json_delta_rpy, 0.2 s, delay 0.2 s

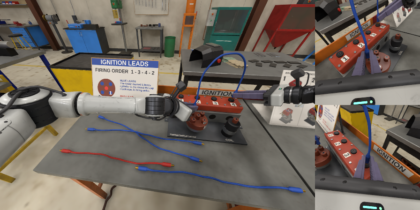R 628 -402 174, 69 55 -48, 62 -78 0, 15. L 552 -164 154, 54 -68 -49, -78 -62 0, 14. Base. Camera 155 1 505, 76 1 -65, 1 -100 0

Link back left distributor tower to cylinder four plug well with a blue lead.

{"right": {"position": {"x": -0.5, "y": 0.2, "z": -12.5}, "grip": 0.00}, "left": {"position": {"x": 0.7, "y": 0.1, "z": -12.0}, "grip": 0.00}}
